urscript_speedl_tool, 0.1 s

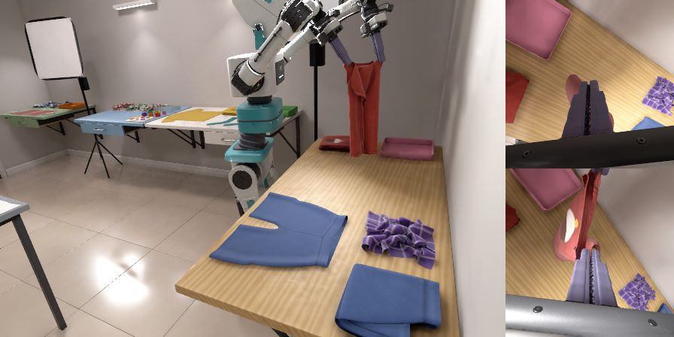R 387 115 1365, 51 84 -20, 21 -35 -91, 2. L 539 118 1400, 20 94 -28, 16 -31 -94, 3. Base. Camera 1369, -3 38 92, 100 8 0

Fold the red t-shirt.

speedl(in_tool([0.015, -0.056, -0.002, 0.10, -0.09, 0.51]), a=5) # right
rq_move(255) # right
speedl(in_tool([0.004, 0.016, 0.022, 0.23, -0.10, 0.45]), a=5) # left
rq_move(244) # left
set_base([0.000, 0.000, 0.00])
